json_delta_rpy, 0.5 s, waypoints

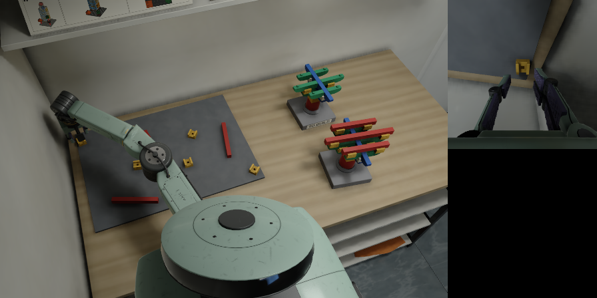R 936 321 72, 32 7 -95, -21 98 0, 44. Base. Camera -95 116 1250, 55 -20 -81, -33 -95 1

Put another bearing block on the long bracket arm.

{"arm": {"position": {"x": -1.3, "y": 0.2, "z": -37.8}, "rotation": {"roll": 0.0, "pitch": 0.0, "yaw": -0.5}}, "base": {"forward": 0.0, "left": -0.2, "turn_left": 0.0}}
